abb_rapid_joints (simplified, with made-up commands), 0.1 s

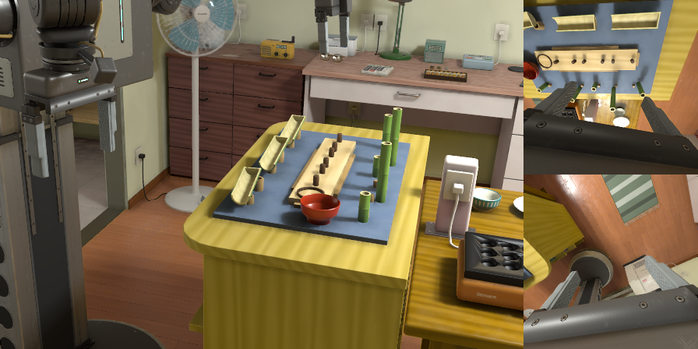R joints -37 138 39 118 -64 28 155, 454 -358 302, 0 0 -100, 0 -100 0, 110. L joints -3 120 1 113 -67 23 123, 390 555 305, 14 -2 -99, -3 100 -3, 110. Torso joints 709. Base. Camera 1111 -947 629, -48 79 -38, 85 53 3
T_ROB_R: MoveAbsJ [-36.8,137.7,39.3,117.9,-64.2,27.9,154.9], v10, fine, tool0;
T_ROB_R: g_MoveTo 110.0;
T_ROB_L: MoveAbsJ [-3.0,119.6,0.7,112.7,-66.8,23.2,122.6], v10, fine, tool0;
T_ROB_L: g_MoveTo 110.0;
Set_torso [709.4];
Set_base [0.0,0.0,0.0];

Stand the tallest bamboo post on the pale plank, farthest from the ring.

T_ROB_R: MoveAbsJ [-36.8,137.8,39.3,118.0,-64.2,27.8,155.0], v10, fine, tool0;
T_ROB_L: MoveAbsJ [4.9,115.2,-5.5,109.8,-67.1,19.8,116.9], v400, fine, tool0;
Set_base [-0.1,0.0,0.0];
